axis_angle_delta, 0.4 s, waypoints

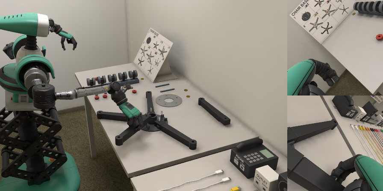R 482 -562 72, -4 -5 -100, 60 -80 2, 26, tips 16 25 125, 24 66 126, 7 66 125, -11 43 56, -22 41 51. L 352 464 180, 0 1 -100, -97 26 0, 50, tips 15 -14 124, 23 -79 125, 6 -79 125, -10 -40 66, -21 -39 60. Base. Camera 54 -1850 954, 31 83 -46, 93 -36 -3

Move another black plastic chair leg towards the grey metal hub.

right position: 0.2 -0.2 -2.0; rotation: 0.21 0.89 0.39 1.2; gripper: 1.1; thumb: 0.2 2.7 -0.9; index: -0.2 -1.4 -0.5; middle: -0.1 -1.0 -0.4; ring: 0.0 0.0 0.0; little: 0.0 0.0 0.0
left position: 0.0 0.0 0.0; rotation: -0.06 0.45 0.89 0.1; gripper: 5.0; thumb: 0.0 -0.1 0.0; index: 0.0 0.0 0.0; little: 0.0 0.0 0.0
base: 0.0 0.0 0.0
